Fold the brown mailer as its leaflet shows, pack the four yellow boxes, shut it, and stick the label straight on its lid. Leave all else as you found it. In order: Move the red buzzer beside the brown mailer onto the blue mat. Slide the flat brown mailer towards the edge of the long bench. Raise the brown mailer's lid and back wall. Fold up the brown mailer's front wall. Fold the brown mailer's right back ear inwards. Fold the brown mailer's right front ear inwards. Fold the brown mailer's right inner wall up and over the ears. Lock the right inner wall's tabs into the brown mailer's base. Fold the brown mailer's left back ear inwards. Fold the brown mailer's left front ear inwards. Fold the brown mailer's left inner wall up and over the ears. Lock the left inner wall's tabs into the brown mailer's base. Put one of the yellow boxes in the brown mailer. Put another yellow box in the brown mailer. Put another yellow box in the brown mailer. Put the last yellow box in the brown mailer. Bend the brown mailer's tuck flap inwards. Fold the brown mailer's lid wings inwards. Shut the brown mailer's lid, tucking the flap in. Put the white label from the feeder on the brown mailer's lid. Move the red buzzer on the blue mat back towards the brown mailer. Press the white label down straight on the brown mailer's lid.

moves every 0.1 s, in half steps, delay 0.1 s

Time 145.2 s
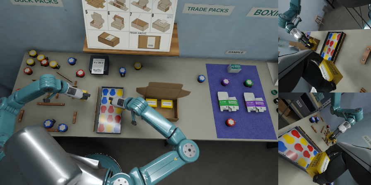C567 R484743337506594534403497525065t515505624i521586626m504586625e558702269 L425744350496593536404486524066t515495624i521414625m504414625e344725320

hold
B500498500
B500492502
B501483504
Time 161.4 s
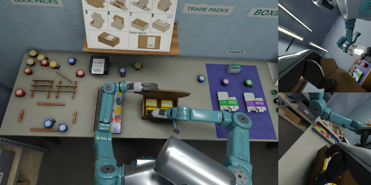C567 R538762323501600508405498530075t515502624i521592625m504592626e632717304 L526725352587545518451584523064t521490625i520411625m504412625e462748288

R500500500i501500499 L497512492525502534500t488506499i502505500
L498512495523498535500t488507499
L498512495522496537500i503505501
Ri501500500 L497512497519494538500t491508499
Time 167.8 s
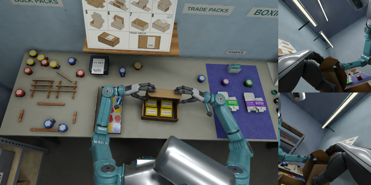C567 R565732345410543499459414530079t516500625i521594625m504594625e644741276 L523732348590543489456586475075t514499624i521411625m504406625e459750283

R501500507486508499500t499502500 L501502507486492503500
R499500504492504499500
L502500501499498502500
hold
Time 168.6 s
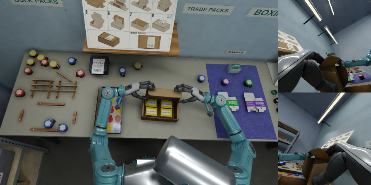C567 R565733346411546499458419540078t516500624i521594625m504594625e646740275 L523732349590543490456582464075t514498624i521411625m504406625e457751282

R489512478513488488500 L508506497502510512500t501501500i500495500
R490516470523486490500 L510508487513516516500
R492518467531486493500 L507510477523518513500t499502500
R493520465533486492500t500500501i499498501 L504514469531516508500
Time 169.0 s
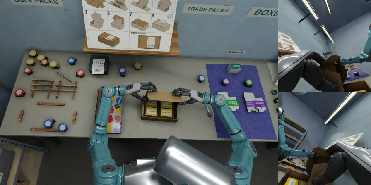C567 R564735342415553498449418526080t515500624i522596625m504595625e647739276 L524734347585550485448580471079t516501624i522407625m504406625e456749284

R494522465533486492500t500498500i499500501m500500501 L501516464535516503500
R494524467531486487500t500497500i500501501m500501501 L500520461535516503500
R493524469530486484500t500497500 L501520464536516506500t499501500i500497500m500497500
R493522474526488478500 L500522468534514511500
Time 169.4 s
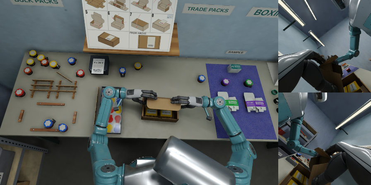C567 R563739335419559503441419501085t515497624i521598625m504598626e646741274 L524738340582556489443582498082t515502624i522406625m504406625e456750283

R493520475524490473500t500496500i500502500m501502500e519476506 L501520470532512517500t500501501
R493518480523492470500 L504518474530510523500
R492516482521494470500t501499500i500502500m500501500 L505518476528510526500t501501501i499498500m500498500
R496516483519496469500t501501500 L504516478525508529500t501502500i499497500m500497500
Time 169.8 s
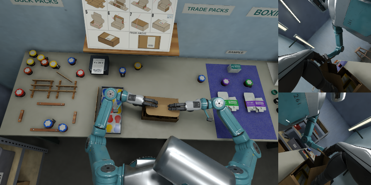C567 R562743330431572509428433484093t515492624i521600625m505601625e650737275 L524742334573569497433571521087t514505625i522403625m504403625e454750281

R496514483518496466500 L502514479524506531500t501501500
R497516486516496465500m500498500 L500514483522504530500i500499500m500499500
R497518486515498467500i500499500m500497501 L500516485522504530500
R499516487514498471500m500496501 L500518483522502532500
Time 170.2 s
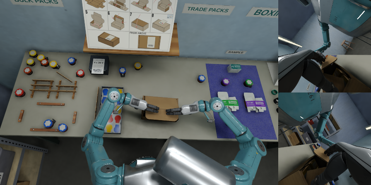C567 R562747327449584518415454474093t515494624i521601625m504603625e653731277 L524746331556582508421550535091t515506625i521400625m504400625e450747282

R499510491511500478500m499495501 L500516485519502529500
R501494503499502497500 L500502496506500511500
R502478516486504518500m499496500 L500484511491498490500
R507466525478506528500 L497470523478494478500
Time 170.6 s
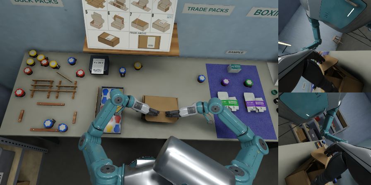C567 R562747326457588521411462473090t515494624i521600625m504599626e654728278 L524747329545588515416536540092t515506625i521400625m504399625e447745283

R511464526474508526500m500501500 L493464527473492476500m500502500
R514460525475510520500m500502500e500496506 L488458530470490479500
R514458525476510516500e501490509 L486456529470490484500
R512464520480508512500 L489462522476492490500
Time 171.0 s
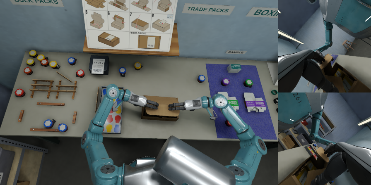C567 R564739331443582509418444487091t515494624i521600625m504599626e653730278 L522739334558582501421555525091t515506625i521400625m504400625e449745286

R508476512486504507500 L494472515485494494500
R504488506 L497486507493496497500
hold
R500500500500502500500 L500500500
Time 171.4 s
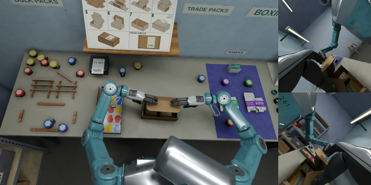C567 R566734333439579504421440494091t515494624i521600625m504600625e653728280 L521734337561579496422561517091t515506625i521400625m504401625e450743288

hold
hold
R509494499499502497500t500505500i500495500m500495500 L494488500t500497500i500505500m500505500
R515488500497504497500 L488474504500498504500
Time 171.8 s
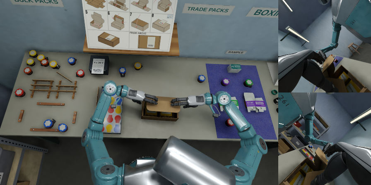C567 R566734333439579504420440495090t515494624i521600625m504599625e653728280 L521734337561579496422561517091t515506625i521400625m504401625e450743288

R511486500495512491500t500503500i500498500m500501500 L491470518499494513500t500497499i500505500m500504500
R501490503490522487500t500505501i500498501m500499500 L498474532495488524500t500497499m500502500
R496492505488526482500t500501500i500499500m500498500 L503480540494486530500t500499500
R494492504486528481500t500503500i500498500m500498500 L509486542495484535500t500498500
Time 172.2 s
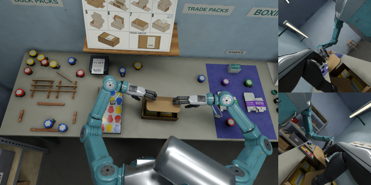C567 R568732334446584506416446507080t515500625i521595626m504596625e656724279 L520729341551586497415551511080t515501624i521406625m504406625e449737293

R495490502486530481500t500506500i500496500m500498500 L518496546495484535500t500499500
R495490502486530481500t500510501i500494501m500497500 L528506548495486535500
R494492504486530481500t500497500i500501500m500499500 L548528547496492533500
R491492505485530483500m500501500 L568548546494496530500
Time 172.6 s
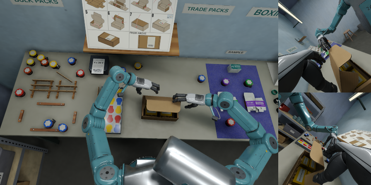C567 R567730334460591507414460530069t516507625i521590626m504593625e659717280 L523729351528596498404528500079t515500624i521407625m504406625e453727303

R494492504485530483500i500504499 L579560545494498526500
R494490504486530481500 L582564542495500524500
R493490506486530481500 L581568539496500522500
R491492505486528481500 L576572537498500521500
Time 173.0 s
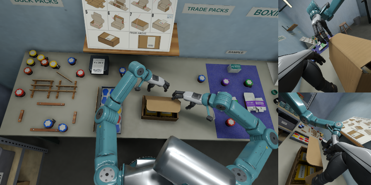C567 R566729335474596505418475552079t515500625i521594626m504594625e657713285 L539742360509599493400509499079t515500624i521407625m504406625e470720310

R493492506486528481500 L552576525499500513500
R494492504483530483500 L528576511500502506500
R494492504483530483500e470472538 L510564502
R494494504483528483500 L504544500
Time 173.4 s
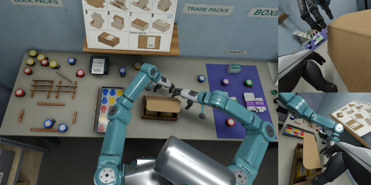C567 R565727336487599498429492570080t515500625i521594625m504595625e652709293 L548757364500600491400500499079t515500624i521407625m504406625e485717312

R495496502481526482500 L501524498
R493498501479526483500
R490500503481528484500
R487500501481526484500
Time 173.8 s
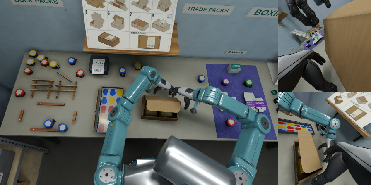C567 R564727336498599485445511583080t515500625i521594625m504595625e645703301 L548761364501600492400501499079t515500624i521407625m504406625e486719311

R467502502481524488500
R449506503482522491500
R449508503487516495500
R461506502493510497500
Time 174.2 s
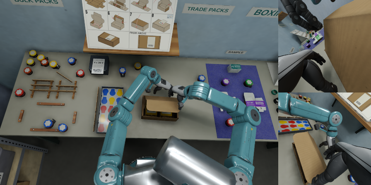C567 R557727337502596472461527588080t515500625i521594625m504595625e633700308 L548761364501600492400501499079t515500624i521407625m504406625e486719311

R480502501496504499500
hold
hold
hold
R498508499504498501500 L499504491
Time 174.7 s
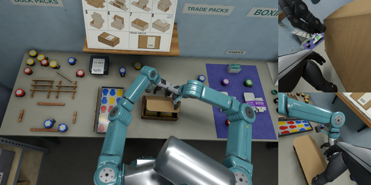C567 R553728337503595469464530588080t515500625i521594625m504595625e627700311 L548761364501600492400501499079t515500624i521407625m504406625e486719311

R494516498509496504500 L499510480
R494524493517492507500 L499512476
R494530489524488510500 L499508480
R495534485528486511500 L499504487
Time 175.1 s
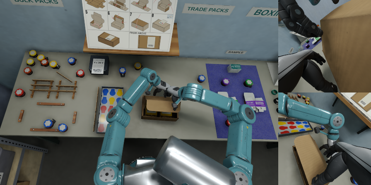C567 R552731336501597476461523589080t515500625i521594625m504595625e629702310 L548763360501600492400501499079t515500624i521407625m504406625e483723310

R493532484529484514500
R494532487529482514500
R494532487527480513500t499501500 Li501499500
R495534491526476510500
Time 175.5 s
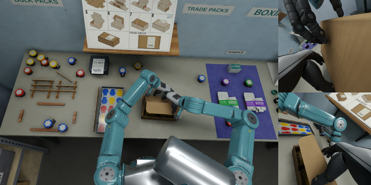C567 R551738334494600496449500586081t515498625i521594625m504595625e636710304 L548763359501600492400501499079t515500624i521407625m504406625e482724309

R493534495523474507500
R493534497522472504500t500502500e525516475
R493532497519474501500
R496532494516480502500t500507501i500497501m500498500
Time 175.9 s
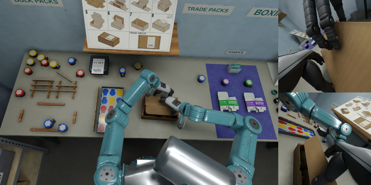C567 R549744333488599512435483574082t515497624i521594625m504595625e642715299 L548763359501600492400501499079t515500624i521406625m504406625e482724309

R498534488514486503500t498509501i500495501
R499532487512490503500i501495501 Lt501500501
R498528488508494501500t497507501 L501498503
R499518493501500498500 L502490512
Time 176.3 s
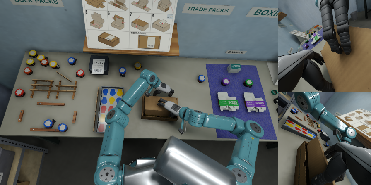C567 R548750331484596521428474564079t517499625i520594626m504593625e646719294 L548763359501600492400501499080t515501624i521406625m504406625e482724309

R500510496494504498500t496503500 L501476520t501500500
R501508492487510495500t498503500i501496500 L499446519t500496500i500503500m500502500
R503510488481516493500 L495420513502502501500t500494500i499505500m500503500
R501512486475514488500 L479412509509510506500t500499499m500505500
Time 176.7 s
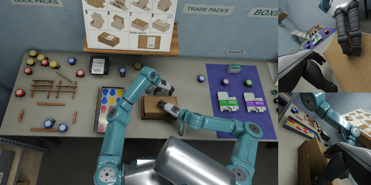C567 R548752330485597520429476566076t515502625i521595625m504593625e645721294 L548758362501600492400501499078t515500625i522406625m504406625e484720311

R500512485472508484500t500496499i501500500m500502500 L460426510513516512500t500496499i500508500m500509500
R494512487473496481500 L442456511516522515500t500491499i500512500m500512500e470462512
R491510490478486478500 L434484510519526518500t500488500i500512500m500512500e465476507
R490508494482480480500 L429498510520528519500t500488500i500512500m500512500
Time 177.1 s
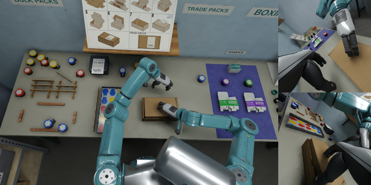C567 R549754326495600504431494573079t515501624i521594625m504595625e640719299 L540743364494600500401494510062t515493624i521416626m504416625e480711314

R491508494483482483500i499500500m501500500 L429504510519528518500t500489500i500512500m500512500
R493506495486486488500 L429504510519528518500t500490500i500511500m500511500
R496506494490490492500 L430504509520528519500t500491500i500506500m500505500
R497504497 L430502509520528519500t500501500i500502500m499500500
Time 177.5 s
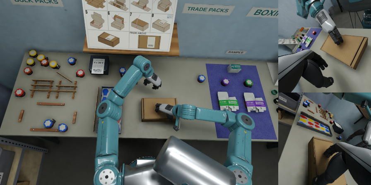C567 R547755325507599493423510563080t515499624i521594625m504595625e634716303 L525743367482597517406478528033t516479624i521432626m504431625e472710314

R499502497t500498500i500502500m501501500 L430504509520528519500t500497499i500504499m500502499
R500492500t500497500i500503500m501503500 L429506510519528518500t500499500i500501500m500502500
R504478501498498499500t500505500i500496500m501497500 L429506510519528518500t500496500
R519464516504490501500t500512500i500489500m500490500 L429504510520528519500t499496500
